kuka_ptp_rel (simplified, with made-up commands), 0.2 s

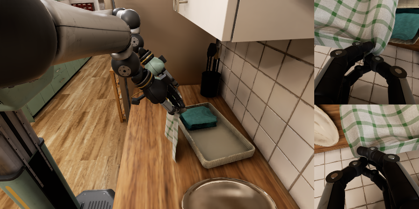R joints 105 29 -105 118 -65 -30 86, 591 -49 1192, 62 16 -77, -5 98 17, 0, tips 0 -7 144, 23 -7 143, 0 8 149, -23 -5 144. L joints 89 40 -86 120 -73 -34 77, 592 95 1193, 62 -18 -77, 3 98 -21, 0, tips 0 6 144, 23 2 144, 0 -12 148, -23 6 143. Torso joints 916. Base. Camera 524 -529 1524, 0 84 -55, 100 -3 -4

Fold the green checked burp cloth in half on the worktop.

R: PTP_REL {A1 1.04, A2 0.02, A3 0.72, A4 -0.26, A5 -0.74, A6 1.43, A7 0.11}
L: PTP_REL {A1 3.22, A2 -0.07, A3 -1.98, A4 -0.08, A5 0.70, A6 2.07, A7 0.88}
